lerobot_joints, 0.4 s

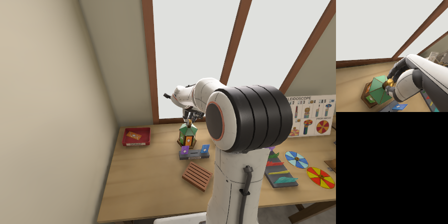R joints -3 13 111 -58 47 72, 646 -63 208, 1 1 -100, 64 -76 -1, 20, tips 22 45 176, 34 87 177, 9 86 178, -14 61 79, -31 60 72. Torso joints 522. Base. Camera 26 146 819, 76 -9 -64, -12 -99 0
{"j1.pos": -2.5, "j2.pos": 13.5, "j3.pos": 110.7, "j4.pos": -58.2, "j5.pos": 47.2, "j6.pos": 72.1, "grip.pos": 15, "thumb_x.pos": 21.7, "thumb_y.pos": 45.0, "thumb_z.pos": 175.7, "index_x.pos": 33.7, "index_y.pos": 87.4, "index_z.pos": 177.5, "middle_x.pos": 8.9, "middle_y.pos": 86.1, "middle_z.pos": 177.6, "ring_x.pos": -14.1, "ring_y.pos": 61.2, "ring_z.pos": 79.4, "little_x.pos": -31.3, "little_y.pos": 59.6, "little_z.pos": 72.2, "t1.pos": 522.3, "forward.pos": 0.0, "left.pos": 0.0, "turn_left.pos": 0.0}

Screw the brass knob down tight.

{"j1.pos": -7.0, "j2.pos": 27.8, "j3.pos": 90.5, "j4.pos": -63.2, "j5.pos": 88.0, "j6.pos": 90.2, "grip.pos": 4, "thumb_x.pos": 23.5, "thumb_y.pos": 64.3, "thumb_z.pos": 169.5, "index_x.pos": 32.3, "index_y.pos": 77.3, "index_z.pos": 174.1, "middle_x.pos": 8.0, "middle_y.pos": 76.1, "middle_z.pos": 173.4, "ring_x.pos": -14.3, "ring_y.pos": 61.6, "ring_z.pos": 79.0, "little_x.pos": -30.8, "little_y.pos": 59.6, "little_z.pos": 72.2, "t1.pos": 522.1, "forward.pos": -0.1, "left.pos": 0.0, "turn_left.pos": 0.0}
